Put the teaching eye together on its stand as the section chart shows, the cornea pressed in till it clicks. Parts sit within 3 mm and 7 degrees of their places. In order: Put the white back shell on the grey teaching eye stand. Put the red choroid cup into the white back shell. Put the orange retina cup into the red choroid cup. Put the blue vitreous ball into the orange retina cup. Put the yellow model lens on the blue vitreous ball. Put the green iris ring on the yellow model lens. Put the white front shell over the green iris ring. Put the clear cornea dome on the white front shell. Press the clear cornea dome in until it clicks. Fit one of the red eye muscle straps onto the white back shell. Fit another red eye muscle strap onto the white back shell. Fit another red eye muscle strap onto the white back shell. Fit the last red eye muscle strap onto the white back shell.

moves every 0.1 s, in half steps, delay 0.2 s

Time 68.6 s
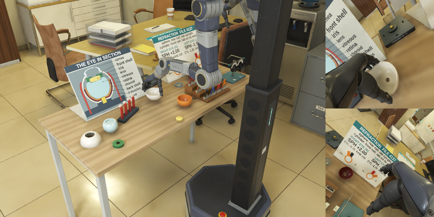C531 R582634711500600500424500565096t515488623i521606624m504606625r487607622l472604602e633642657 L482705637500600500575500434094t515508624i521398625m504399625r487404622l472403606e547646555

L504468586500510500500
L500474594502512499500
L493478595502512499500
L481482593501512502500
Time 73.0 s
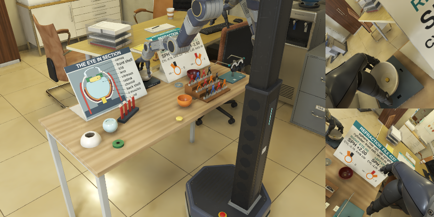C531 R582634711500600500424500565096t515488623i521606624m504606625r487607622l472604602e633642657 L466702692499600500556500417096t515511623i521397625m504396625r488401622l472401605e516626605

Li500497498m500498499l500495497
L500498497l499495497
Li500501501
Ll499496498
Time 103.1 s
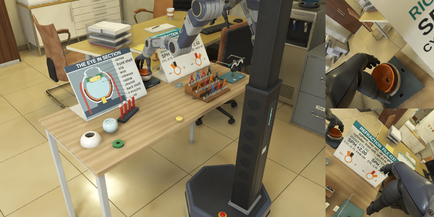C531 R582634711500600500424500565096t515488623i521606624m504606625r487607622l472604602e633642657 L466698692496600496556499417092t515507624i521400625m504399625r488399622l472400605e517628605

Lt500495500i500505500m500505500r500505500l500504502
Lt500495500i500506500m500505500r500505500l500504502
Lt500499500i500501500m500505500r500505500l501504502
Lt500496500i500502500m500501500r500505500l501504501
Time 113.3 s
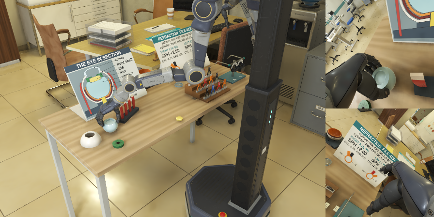C531 R582634711500600500424500565096t515488623i521606624m504606625r487607622l472604602e633642657 L429706563500600500600500507061t515491624i521415626m504415625r488421622l472419609e532646568

L507426510500514500500
L515416527500518500500
L522416543500518500500
L530434565500520500500
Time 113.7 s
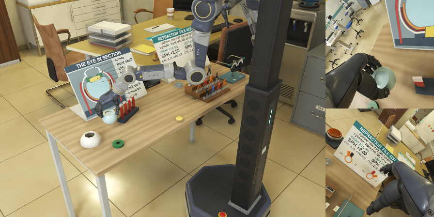C531 R582634711500600500424500565096t515488623i521606624m504606625r487607622l472604602e633642657 L430694565500600500600500500061t515491624i521415626m504415625r488421622l472419609e533646568

L538454582500520500500
L541472589502520499500
L542486591502520499500
L543494592500520500500
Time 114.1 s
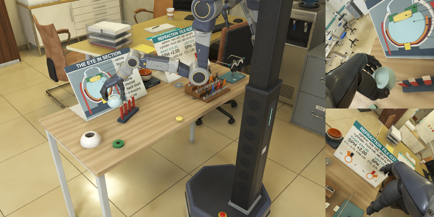C531 R582634711500600500424500565096t515488623i521606624m504606625r487607622l472604602e633642657 L438680583500600500599500483061t515491624i521415626m504415625r488421622l472419609e538646566

L544496594500520500500
L543494592502520499500
L543494592502520499500
L543494592500520500500
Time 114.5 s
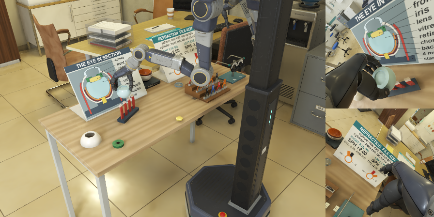C531 R582634711500600500424500565096t515488623i521606624m504606625r487607622l472604602e633642657 L447679604500600500595500469061t515491624i521415626m504415625r488421622l472419609e541647564

L543494592500520500500
L543494592502520499500
L543494592502520499500
L543494592501520502500
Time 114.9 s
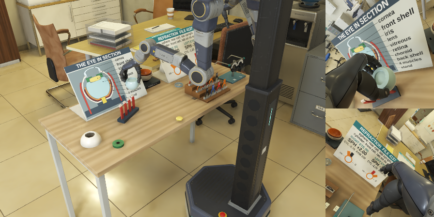C531 R582634711500600500424500565096t515488623i521606624m504606625r487607622l472604602e633642657 L456679625500600500589500454061t515491624i521415626m504415625r488421622l472419609e539647566

L543494592501520502500
L542494591502520499500
L542494591502520499500
L540494592500522500500e484490546
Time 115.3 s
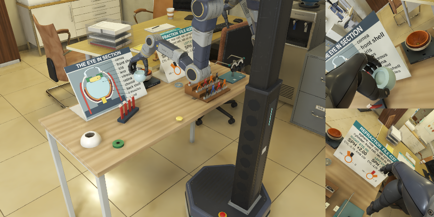C531 R582634711500600500424500565096t515488623i521606624m504606625r487607622l472604602e633642657 L465678643500600500582500443061t515491624i522415626m504415625r488421622l472419609e536646570

L535494596500520500500
L525498598501520502500
L512500598503520500500
L491506593502520499500
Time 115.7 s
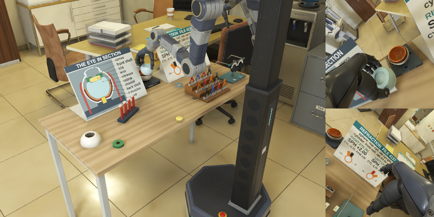C531 R582634711500600500424500565096t515488623i521606624m504606625r487607622l472604602e633642657 L473677665500600500572500431061t515491624i522415626m504415625r488421622l472419609e532644580

L474512589500520500500
L466524575501518502500
L467536559503516500500
L478544531
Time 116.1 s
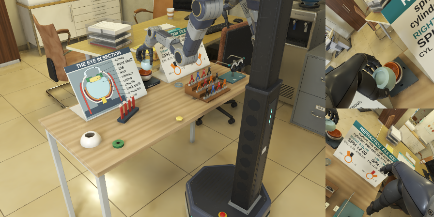C531 R582634711500600500424500565096t515488623i521606624m504606625r487607622l472604602e633642657 L469681688500600499559499419061t515491624i522415626m504415625r488421622l472419609e522634598

L490540510
L497526500i498510499m501505500
hold
hold
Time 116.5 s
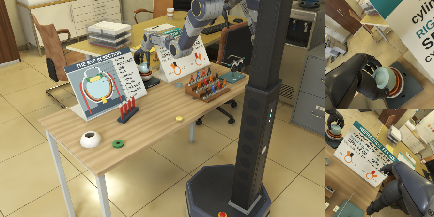C531 R582634711500600500424500565096t515488623i521606624m504606625r487607622l472604602e633642657 L466689693500600500556499417061t515491624i521415626m504415625r488421622l472419609e518630603

hold
L499498496
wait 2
L498496494
hold
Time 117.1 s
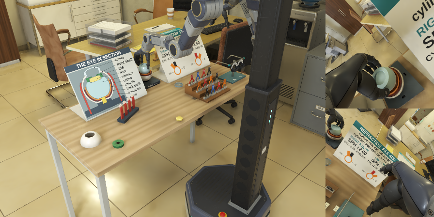C531 R582634711500600500424500565096t515488623i521606624m504606625r487607622l472604602e633642657 L466690692500600500556500417061t515491624i520415625m504415626r488421622l472419609e518630603

hold
hold
L502506499500500503500
L503512498499500506500
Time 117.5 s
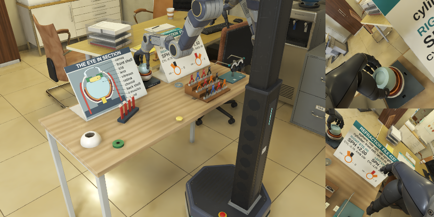C531 R582634711500600500424500565096t515488623i521606624m504606625r487607622l472604602e633642657 L466690692500600500556500417061t515491624i520415625m504415626r488421622l472419609e518630602

L503514498498502507500
L503514498
L502512499500500503500
L500512497
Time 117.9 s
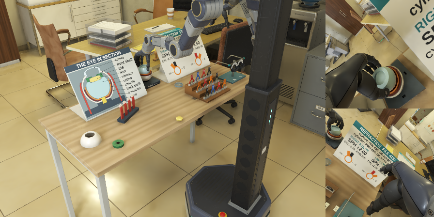C531 R582634711500600500424500565096t515488623i521606624m504606625r487607622l472604602e633642657 L466693692497600499556501417061t515491624i520415625m504415626r488421622l472419609e518630603

L500512497
L500510497
L500504497
hold
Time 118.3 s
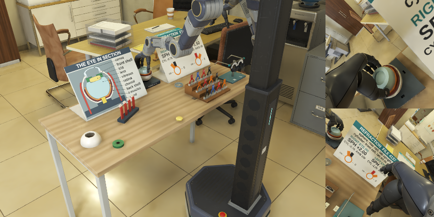C531 R582634711500600500424500565096t515488623i521606624m504606625r487607622l472604602e633642657 L466696692496600498556501417061t515491624i520415625m504415626r488421622l472419609e518629603

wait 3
L500498497t500492500i500505500m500503500
Lt500499500i500501500m500501500
L500498497t500501500i500498500m500498500r500498500l500498500
Lt500502500i500497500m500497500r500497500l500497500
Lt500504500i500496500m500495500r500495500l500496500
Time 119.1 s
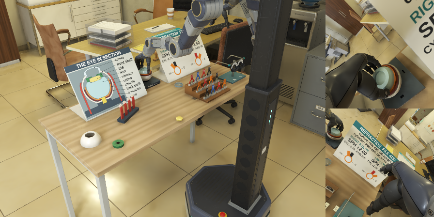C531 R582634711500600500424500565096t515488623i521606624m504606625r487607622l472604602e633642657 L466697692496600499556501417062t515491624i520415625m504415626r488421622l472419609e518629603

Lt500508500i500494500m500494500r500489500l500490499
Lt500506500i500496500r500489500l500490498
hold
hold
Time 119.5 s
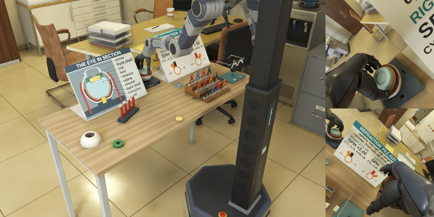C531 R582634711500600500424500565096t515488623i521606624m504606625r487607622l472604602e633642657 L466697692496600499556501417071t515496625i521410625m504410626r488414622l472412609e518629603

hold
hold
Lt500499500
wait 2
L502488496
L501470494
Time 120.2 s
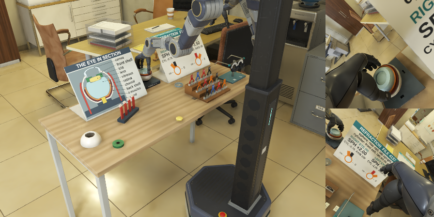C531 R582634711500600500424500565096t515488623i521606624m504606625r487607622l472604602e633642657 L466697692496600499556501417076t515499624i521408625m504407626r488407622l473409608e518629603

L509462481500498500500
L518464457
L530476433499496498500
L537492416499494498500
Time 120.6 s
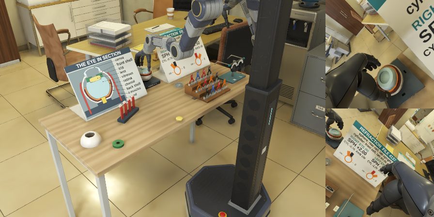C531 R582634711500600500424500565096t515488623i521606624m504606625r487607622l472604602e633642657 L467691690495600499556501417076t515499624i521408625m504407626r488407622l473409608e520631601

L541506408500494497500
L543512406500494497500
L543516406499494498500
L543518406500494500500
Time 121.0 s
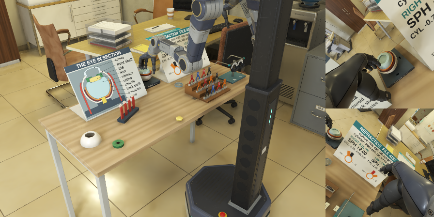C531 R582634711500600500424500565096t515488623i521606624m504606625r487607622l472604602e633642657 L477690669497600499560501420076t515499624i521408625m504407626r488407622l473409608e531643580

L543518404502494499500
L543516404500492497500
L543516406499492498500
L541516408499494498500
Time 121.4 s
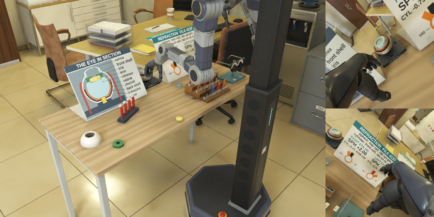C531 R582634711500600500424500565096t515488623i521606624m504606625r487607622l472604602e633642657 L485693651497600500564502423076t515499624i521408625m504407626r488407622l473409608e540647565

L541516408499494498500
L543516406500494497500
L544516408502494499500
L543516406500494500500
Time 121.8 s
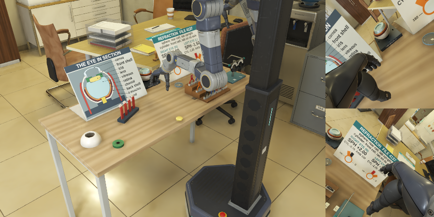C531 R582634711500600500424500565096t515488623i521606624m504606625r487607622l472604602e633642657 L494697631498600499568501426076t515499624i521408625m504407626r488407622l473409608e551645547

L543516406499494498500
L541516408499494498500
L543516409502494499500
L543518409502494499500
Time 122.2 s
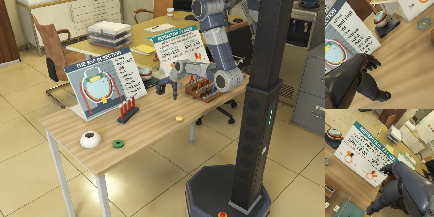C531 R582634711500600500424500565096t515488623i521606624m504606625r487607622l472604602e633642657 L504700611499600500571501430076t515499624i521408625m504407626r488407622l473409608e563636529

L540522413499494498500e539442452
L535524422499494498500
L528530440
L519538461500498500500
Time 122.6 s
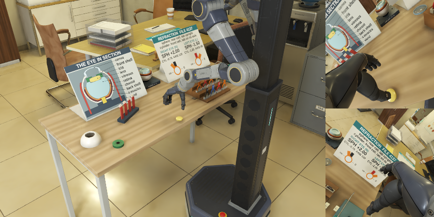C531 R582634711500600500424500565096t515488623i521606624m504606625r487607622l472604602e633641657 L513704591499600500574500433076t515499624i521408625m504407626r488407622l473409608e573623517

L509532478500498500500
hold
hold
hold
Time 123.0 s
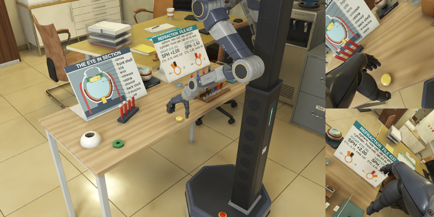C531 R582634711500600500424500565096t515488623i521606624m504606625r487607622l472604602e633641657 L516711584500600500575500434076t515499624i521408625m504407626r488407622l473409608e577619514

hold
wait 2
L501502502
hold
hold
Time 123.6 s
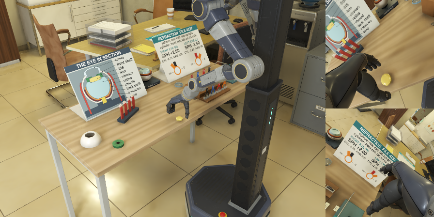C531 R582634711500600500424500565096t515488623i521606624m504606625r487607622l472604602e633641657 L516711584500600500575500434076t515499624i521408625m504407626r488407622l473409608e577619515

hold
L502514499t500492500i500508500m500508500r500508500l500509501
L500528500t500488500i500512500m500512500r500512500l500512501
L500528500t500489500i501512500m500512500r500512500l500507500
L500522500t500499500i500501500m500501500r500506500
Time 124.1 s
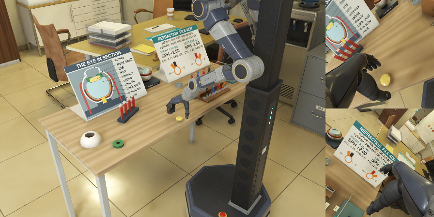C531 R582634711500600500424500565096t515488623i521606624m504606625r487607622l472604602e633641657 L517713584500600500575500434067t515494625i520413625m504412626r488412622l473414610e577621516

L502512499t500494500i500503500m500501500r500504500l500501500
Lt500497500i500503500m500504500
L500500500t500496500
Lt500496500i500503500m500502500
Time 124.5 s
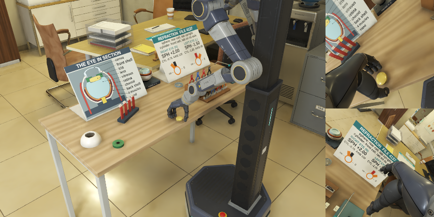C531 R582634711500600500424500565096t515488623i521606624m504606625r487607622l472604602e633641657 L516717585500600500575500434052t515486625i521420625m504418626r488421622l473419609e577622518

Li500504500m500504500r500504500l500503500
Lt500496500i500505500m500506500r500505500l500504500
Lt500496500i500505500r500505500l500504500
Lt500496500i500505500m500506500r500505500l500504500
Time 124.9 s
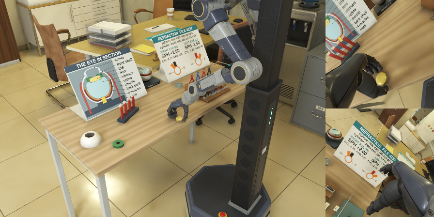C531 R582634711500600500424500565096t515488623i521606624m504606625r487607622l472604602e633641657 L516717585500600500575500434043t515482625i521424625m504423626r488423622l473421609e577622518

Lt500495500i500505500m500506500r500505500l500504500
Lt500495500i500505500m500506500r500505500l500504500
Lt500500499i500505500m500501499r500505500l500505500
Lt500496499i500502500m500502499r500507500l500508500
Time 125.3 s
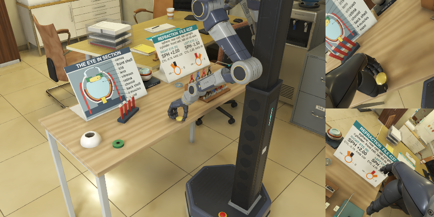C531 R582634711500600500424500565096t515488623i521606624m504606625r487607622l472604602e633641657 L516717585500600500575500434032t515478625i521431626m504431626r488430622l472426609e577622518

Lt500490498i500503499m500503499l500507500
Lt501484497i500505498m500505499
Lt501488498m501504499
Lm501505498
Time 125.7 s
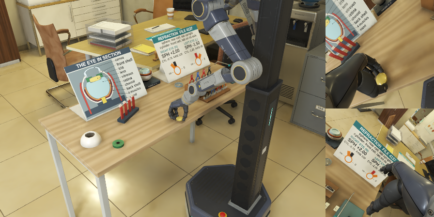C531 R582634711500600500424500565096t515488623i521606624m504606625r487607622l472604602e633641657 L516717585500600500575500434030t515477624i521432626m503431626r488438622l472435609e577622518

hold
hold
L498482504
L495464511
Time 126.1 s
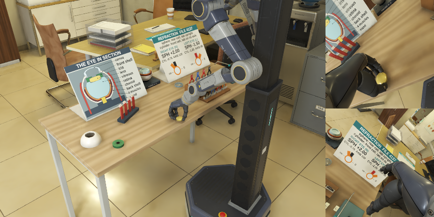C531 R582634711500600500424500565096t515488623i521606624m504606625r487607622l472604602e633641657 L516717585500600500575500434029t516476625i521433625m504432626r488438622l472436609e577622518

L487458527500502500500
L478460548500504500500
L467464569500506500500
L460468581500506500500
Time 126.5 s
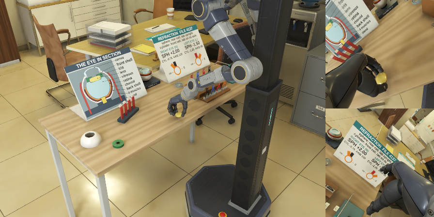C531 R582634711500600500424500565096t515488623i521606624m504606625r487607622l472604602e633641657 L514710589500600500575500434029t516476625i521433625m504432626r488438622l472436609e575623517

L458474588500506500500
L459478590500506500500
L459478590500506500500
L458478588500506500500
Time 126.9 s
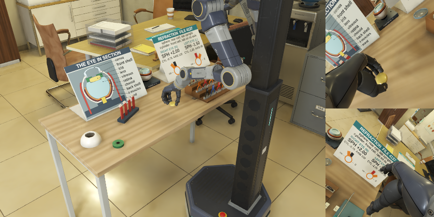C531 R582634711500600500424500565096t515488623i521606624m504606625r487607622l472604602e633641657 L507704605500600500572500431029t516476625i521433625m504432626r488438622l472436609e567632524

L459480590500506500500
L459480590500506500500
L458478588503506500500
L460478587503508500500t501487497i499507499m500505499
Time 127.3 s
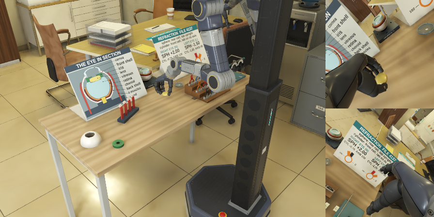C531 R582634711500600500424500565096t515488623i521606624m504606625r487607622l472604602e633641657 L498700625500600499569499427029t516476625i521433625m504432626r488438622l472436609e556642540

L460478587500506500500t501485497m500506499
L458478588500506500500t501485496i499508498
L459480590501506502500m500506498
L460480587501506502500
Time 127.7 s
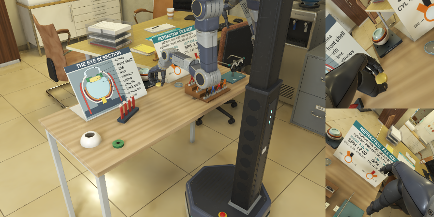C531 R582634711500600500424500565096t515488623i521606624m504606625r487607622l472604602e633642657 L487695648501600499565499424029t516476624i521432626m504431626r488438622l472436609e541647563

L460478587501506502500
L460478587501506502500
L460478587502506499500e456466589
L460482587502506499500
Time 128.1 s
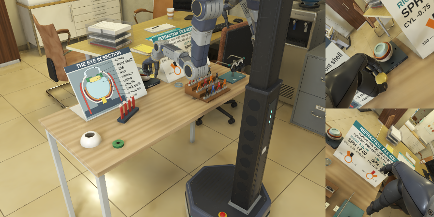C531 R582634711500600500424500565096t515488623i521606624m504606625r487607622l472604602e633642657 L478691668500600499561500421029t516476624i521433625m503432626r488438622l472436609e530643582

L463488582501506502500
L467496569501506502500
L476512548
L485524526
